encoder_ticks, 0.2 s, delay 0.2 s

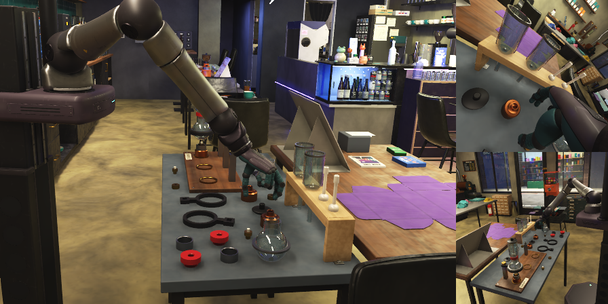R joints 39 74 42 94 48 -27 -87, 620 -44 111, 0 0 -100, 100 -2 0, 67, tips 15 6 125, 24 88 126, 6 88 125, -10 40 66, -21 39 60. Torso joints 825. Base. Camera 597 -1229 544, -6 96 -26, 100 7 3
2489,2895,2531,3119,2590,1737,1062,67,15,6,125,24,88,126,6,88,125,-10,40,66,-21,39,60,825,0,0,2048

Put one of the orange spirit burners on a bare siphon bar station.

2420,2963,2523,3024,2593,1732,1063,68,15,6,125,24,88,126,6,88,125,-10,40,66,-21,39,60,826,0,0,2048
